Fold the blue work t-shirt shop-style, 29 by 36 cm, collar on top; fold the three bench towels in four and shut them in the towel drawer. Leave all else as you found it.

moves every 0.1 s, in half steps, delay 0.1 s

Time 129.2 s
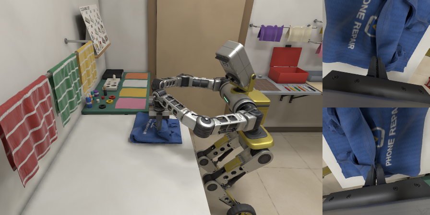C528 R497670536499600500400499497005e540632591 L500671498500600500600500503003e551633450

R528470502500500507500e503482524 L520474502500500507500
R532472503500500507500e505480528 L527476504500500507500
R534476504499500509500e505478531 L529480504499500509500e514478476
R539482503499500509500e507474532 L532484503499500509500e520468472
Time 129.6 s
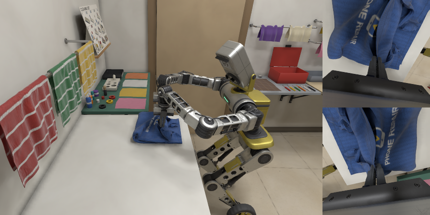C528 R504664536492600499400492497005e541628598 L506665498493600500600507503003e554630445

R542484503500500510500e508478530 L536484501500500510500
R544490504500500510500 L538492502500500510500
R542498503499500512500 L538498502499500512500
R542504503499500512500 L539504503499500512500
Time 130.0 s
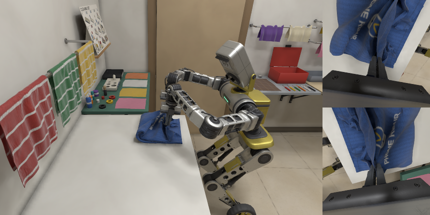C528 R512662537485599499401485497005e542625603 L513663499486599500599514503003e557627440

R542508503499500512500 L538508502501500513500
R542514503499500512500 L538512502501500513500
R539518503500500510500 L535514503499500512500
R538522502500500510500 L532520503500500510500
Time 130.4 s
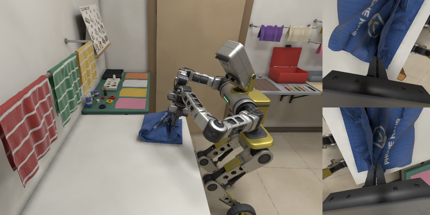C528 R521664537476597498403476497005e543626608 L521665499476597499597524503003e560628435

R535526503500500510500 L530526502500500510500
R532530503500500510500 L529528504500500510500
R528534502499500509500 L526528501499500509500
R526536501500500507500 L523532502499500509500
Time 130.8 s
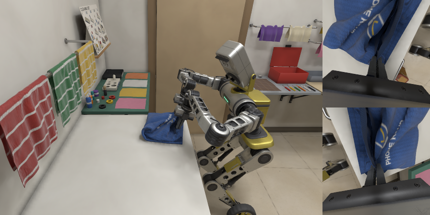C528 R529670538468595498405468497005e543628610 L528671500468595499595532503003e562631431

R523536502500500507500 L520534502500500507500
R516530502501498506500e500504500 L516528502501500506500
R510522502500500503500 L512522501499500504500
R506512502
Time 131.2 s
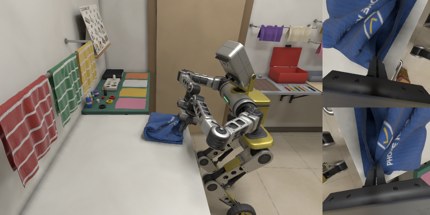C528 R533677538463593499407463497005e543630610 L532677500464593499593536503003e563634430

R503504500
hold
hold
hold
R507502500499500502515
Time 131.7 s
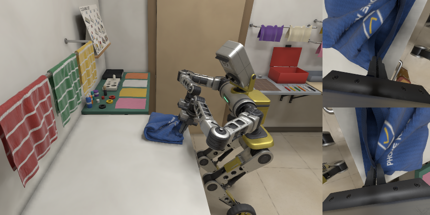C528 R533678538463593498407463497005e543631610 L532678500463593499593537503003e563634430

R512504501
R510498500
R507490497
R507484497
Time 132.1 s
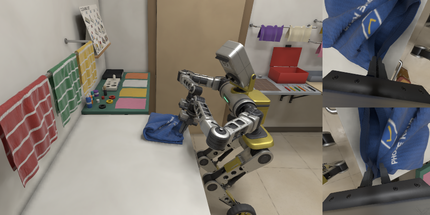C528 R535677538463593498407463497020e543630610 L532678500463593499593537503003e563634430

R510484497
R512488496
R513494495
R508498499
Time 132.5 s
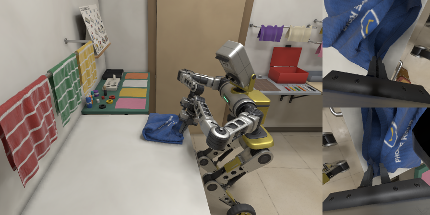C528 R537675537463593498407462497020e543629609 L532678500463593499593537503003e563634430

hold
R500500500
hold
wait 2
R500504497500500500503
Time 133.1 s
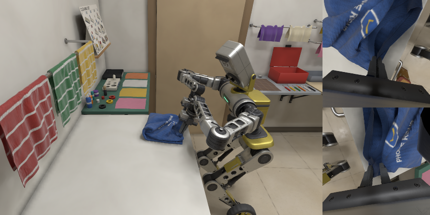C528 R538675537463593498407463497020e543629608 L532678500463593499593537503003e563634430

R499510494
R497516493
R495516494500500500494
R498512499
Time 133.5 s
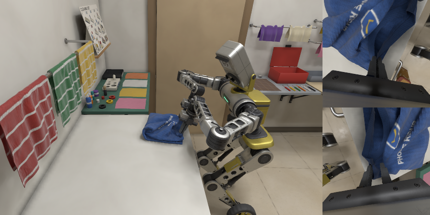C528 R538677536463593498407463497021e542630608 L532678500463593499593537503003e563634430

R503506500500498500496
R504502501
R506502499500500500487
R507502500
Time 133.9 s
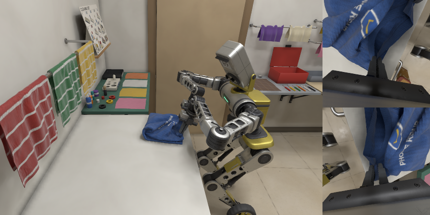C528 R538678536463593498407463497003e542631607 L532678500463593499593537503003e563634430

R507504500
hold
hold
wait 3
R496486502 L502490501
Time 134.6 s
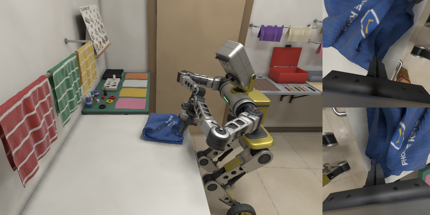C528 R539679536463593498407463497003e542631607 L532678500463593499593537503003e563634430

R492472504502500501500 L506476502500500503500
R487454505 L509458501
R482444505500500503500 L507448500500500503500e503464502
R482440505e510458507 L504444501500500503500e502464504
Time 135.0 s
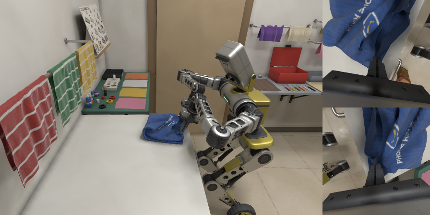C528 R538673537462593498408462497003e543628608 L533673500462592499592538503003e563632430

R481438506502502504500e514442508 L503442502499500504500
R479438505501502506500e515446506 L502442501498500506500
R478438504500500507500 L499440502500500507500
R478438504499500512500 L493440503500500510500
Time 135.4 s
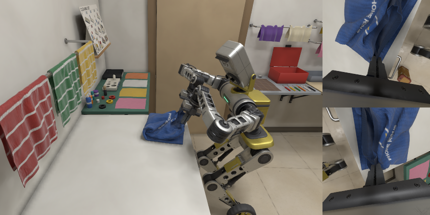C528 R533660538459591499409459497003e545617609 L534660500459591499591541503003e564625431

R479440502498500516500 L487440501500500514500
R478440504500500517500e523452506 L483440500498500516500e508464503
R478440504500500517500e527446507 L477440498498500516500e516454502
R478438504500500517500e521460505 L473438500500500517500e516458502
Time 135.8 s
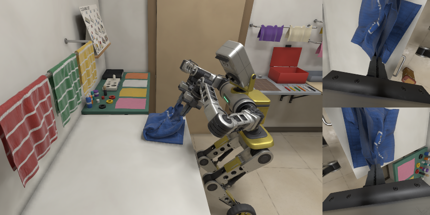C528 R529647539450587499413450497003e549610610 L531647501451587498587549503003e565618432

R476440503498500516500 L470438501500500517500
R474440502498500516500 L468440500500500517500
R472442502500500517500 L468442500500500517500
R472444502500500517500 L468442500499500519500
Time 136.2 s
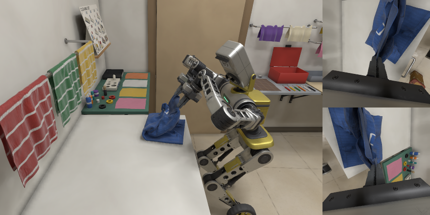C528 R523633539440580498420440497003e552603611 L525634501440580498580560503003e567611433

R470444501499500519500 L468444500499500519500
R467444501499500519500 L468444500499500519500
R466444500500500517500 L467444499499500519500
R464446499500500517500 L464446499500500517500
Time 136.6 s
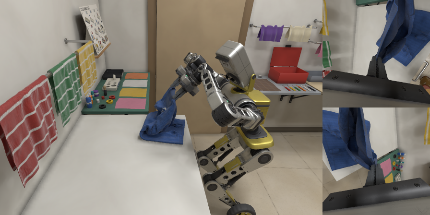C528 R517621540430572498428430497003e554599611 L518621501430572498572570502003e567607435

R461446500499500519500e511482498 L461446500500500517500
R460448501499500519500 L461446500499500519500
R460450501499500519500 L461448500499500519500
R458450500499500519500 L458450500499500519500
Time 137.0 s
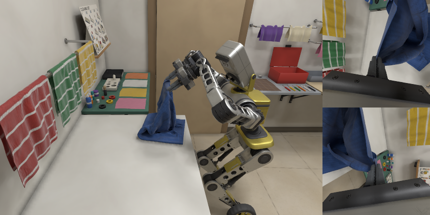C528 R509609540422562498438422498003e556596610 L510610500422562498562578502003e567604437

R457452499500500517500 L457452499499500519500e502486511
R457454499500500517500 L457454499500500517500
R457456499498500516500 L456456501500500514500
R454456499498500516500 L454456499500500514500e487500518
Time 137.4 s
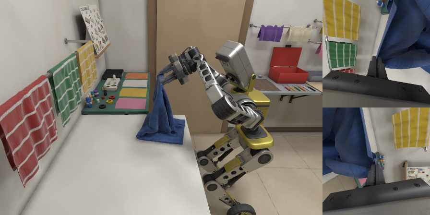C528 R499599540414552498448414498003e557594608 L501599500414552497552586502003e567602440

R451458500500500514500 L452458498498500516500
R450458499500500514500 L450460499500500517500
R450460499498500516500 L448460500500500517500
R447462499498500516500 L447462499500500514500
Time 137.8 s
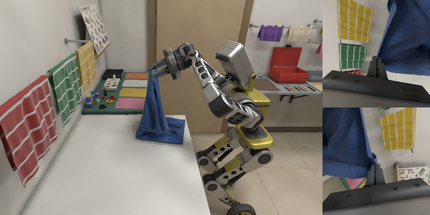C528 R489590539410543497457410498003e556594605 L490590500409542497542591501003e565602444

R447464499500500514500 L448464498500500514500
R457472499501500513500 L457472499499500512500
R468482500500500510500 L468480500499500509500
R483490500 L484488501
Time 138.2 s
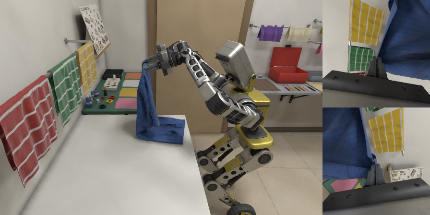C528 R477582539405532498468405499003e555595601 L478582500406533497533594501003e562601449

L496496499500500503500
hold
hold
hold
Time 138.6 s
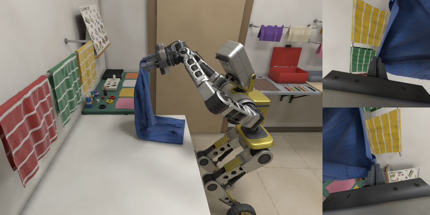C528 R476581539405531497469405499003e554595600 L477581500405531497531595501003e562601449

hold
hold
hold
hold
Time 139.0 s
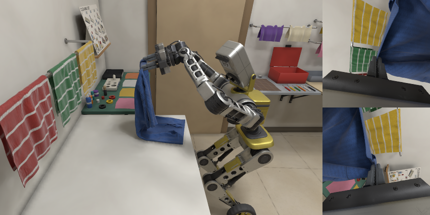C528 R476581539405531497469405499003e554595600 L477581500405531497531595501003e562601449

hold
hold
hold
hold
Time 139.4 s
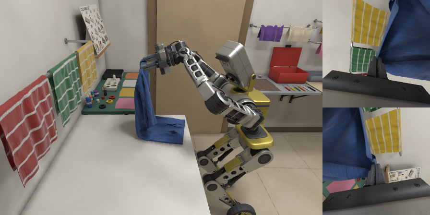C528 R476581539405531497469405499003e555595600 L477581500405531497531595501003e562601449

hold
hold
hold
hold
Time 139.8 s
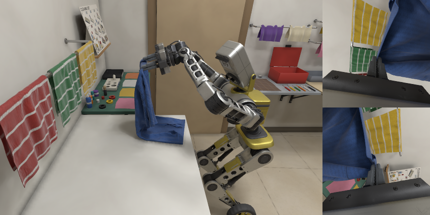C528 R476581539405531497469405499003e555595600 L477581500405531497531595501003e562601449

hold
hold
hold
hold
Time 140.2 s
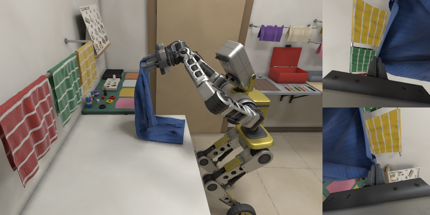C528 R476581539405531497469405499003e555595600 L477581500405531497531595501003e562601449

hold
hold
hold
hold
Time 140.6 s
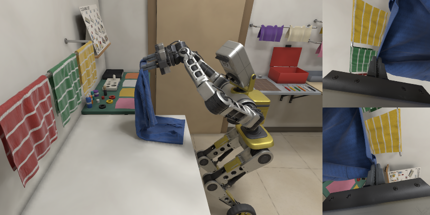C528 R476581539405531497469405499003e555595600 L477581500405531497531595501003e562601449

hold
B503500500
B514500500
B529500500
B543500500
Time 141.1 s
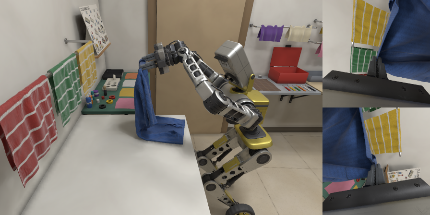C528 R473581539405531497469405499003e552595600 L474581500405531497531595501003e560601449

B550500500
B548500500
B538500500
B522500500
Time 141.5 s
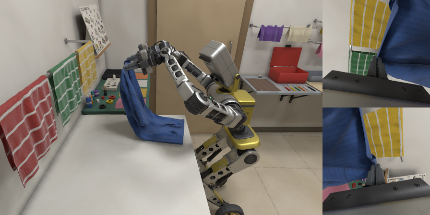C528 R451581538405531497469405499003e533595599 L453582499405531497531595501003e540601448

hold
hold
hold
R500500500
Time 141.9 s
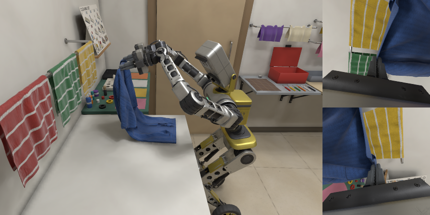C528 R449581538405531497469405499003e527595599 L450581499405531497531595501003e534601448

hold
hold
hold
hold
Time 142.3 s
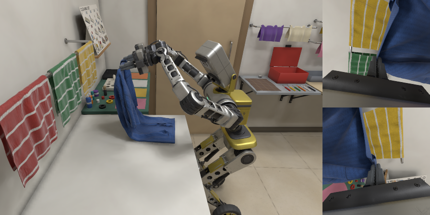C528 R449581538405531497469405499003e527595599 L450581499405531497531595501003e535601448

R500500500
hold
R498500499 L498500499
R491498499500500503500 L492498497500500503500
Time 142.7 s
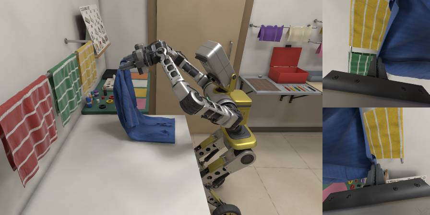C528 R448581538405531497469405499003e527595599 L450581499405531497531595501003e534601448

R485498497500500507500 L485496497500500507500
R476496496499500512500 L476496496500500510500
R470494494499500512500 L471494492499500512500
R469494493499498512500 L468494490498500513500
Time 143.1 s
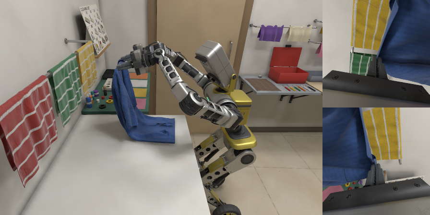C528 R444580537403526497474403499003e526596598 L446580498404526497526596501003e534602448

R470496494501498513500 L470494491498500513500
R476496496499500512500 L476494496500500510500
R485496497500500507500 L485496497500500507500
R494498498
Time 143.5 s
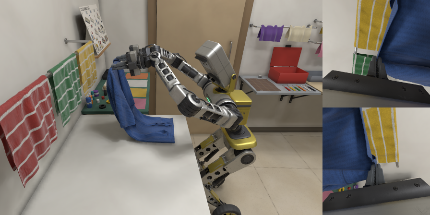C528 R438579536402518497482402499002e524598596 L440579496402518497518598500003e532605448

L498500499500500503500
hold
hold
hold
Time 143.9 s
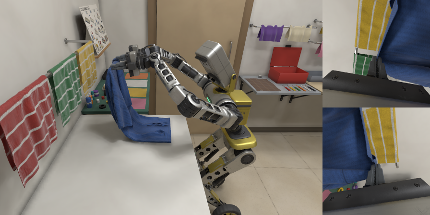C528 R438579536402518497482402499002e524598596 L439579496402517497517599501003e532605448

hold
R502498501
L501498498
hold
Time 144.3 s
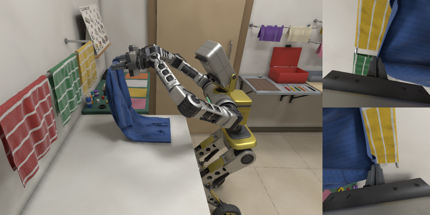C528 R438579536402518497482402499002e524598596 L439579496402517497517598501003e532605448

hold
hold
hold
hold
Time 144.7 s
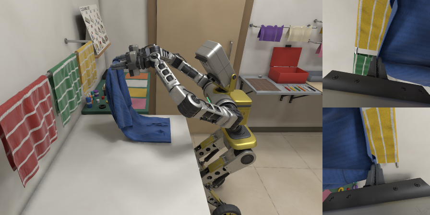C528 R438579536402518497482402499002e524598596 L440579496402517497517598501003e532605448

hold
hold
hold
hold
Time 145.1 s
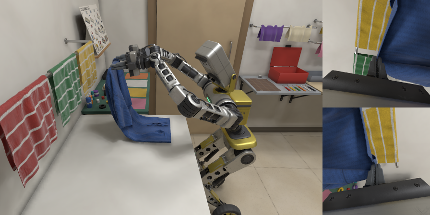C528 R438579536402518497482402499002e524598596 L440579496402517497517598501003e532605448

hold
hold
hold
hold
hold
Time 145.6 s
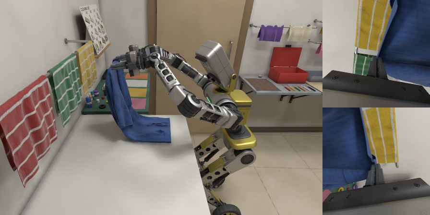C528 R438579536402518497482402499002e524598596 L440579496402517497517598501003e532605448

hold
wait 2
R495502504499498502500 L501502506500498500500
R487504508499496502500 L500506510500494500500
R478506517500492500500 L500510517500492500500
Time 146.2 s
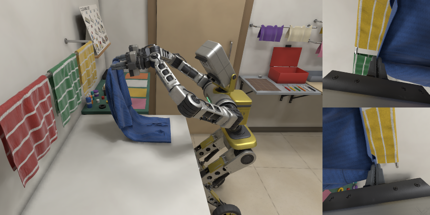C528 R438579536402517496483402499002e524598596 L440579496402517496517598501003e532605448

R475508519500490500500 L501514520500490500500
R473508518499488502500 L501516523500488500500
R473512518500488500500 L501518523500488500500
R476512517500488500500 L501518523500488500500
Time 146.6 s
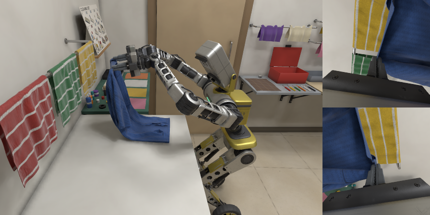C528 R433581539402517489483401498002e523601600 L440582500402518489518598502003e530604453

R478512517500490503500 L501518520499488502500
R481514516500490503500 L501520520499490502500
R484514513500490500500 L501522520500490500500
R485516511500492500500 L501522520500492500500
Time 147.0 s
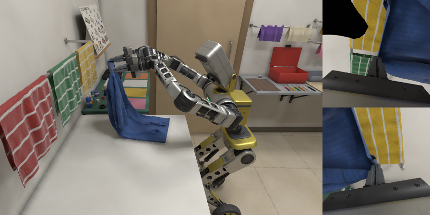C528 R428584543403516481484401497002e522605605 L440586505403517481517599503003e528604459

R486518512500494500500 L502522518500492500500
R486520512500492500500 L500526517500492500500
R488520511500492500500 L500528517500494500500
R488522511500494500500 L502530518500494500500e496502517
